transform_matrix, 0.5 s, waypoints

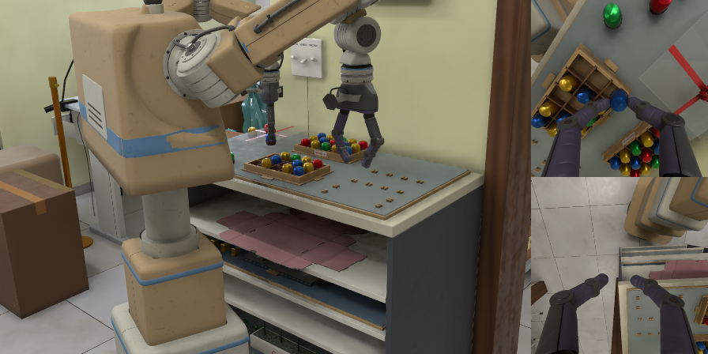R 316 -260 182, 0 0 -100, -26 96 0, 30, tips 0 -24 146, 0 23 146. L 404 296 94, 0 1 -100, 42 91 1, 22, tips 0 19 146, 0 -20 147. Base. Camera -339 -1240 550, 40 86 -32, 90 -44 -4
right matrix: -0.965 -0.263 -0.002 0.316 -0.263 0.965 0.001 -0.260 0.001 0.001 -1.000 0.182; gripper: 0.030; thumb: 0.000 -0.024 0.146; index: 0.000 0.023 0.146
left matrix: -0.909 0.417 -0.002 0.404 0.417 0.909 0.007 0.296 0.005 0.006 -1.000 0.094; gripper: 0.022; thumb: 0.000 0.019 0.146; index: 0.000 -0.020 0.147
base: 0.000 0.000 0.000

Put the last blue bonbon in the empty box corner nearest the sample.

right matrix: -0.965 -0.263 -0.002 0.316 -0.263 0.965 0.002 -0.260 0.001 0.002 -1.000 0.183; thumb: 0.000 -0.023 0.146
left matrix: -0.909 0.417 -0.001 0.408 0.417 0.909 0.002 0.278 0.001 0.001 -1.000 0.088; gripper: 0.007; thumb: 0.000 0.014 0.145; index: 0.000 -0.013 0.144
